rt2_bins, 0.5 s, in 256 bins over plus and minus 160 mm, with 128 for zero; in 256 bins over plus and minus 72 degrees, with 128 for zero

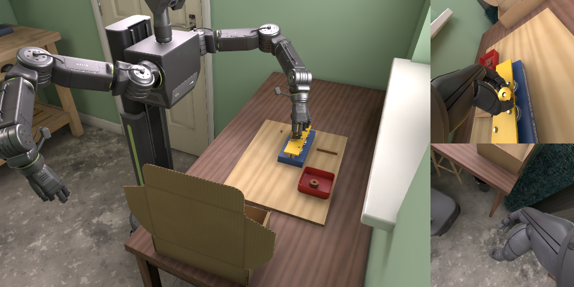R 72 -619 149, -48 23 -85, 86 -7 -50, 43, tips 13 11 104, 20 67 105, 5 67 105, -8 34 56, -18 33 50. L 580 12 80, -1 1 -100, -43 90 1, 24, tips 14 -20 104, 20 -57 105, 5 -56 105, -9 -35 47, -18 -35 43. Base. Camera 772 -988 770, -37 71 -60, 89 45 -3

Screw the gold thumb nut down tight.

0 128 128 128 128 128 128 117 128 128 128 128 128 128 128 128 128 128 128 128 128 128 128 127 128 129 127 128 97 227 128 128 128 128 128 128 128 128 128 128 128 128 128 128 128 128 128 128
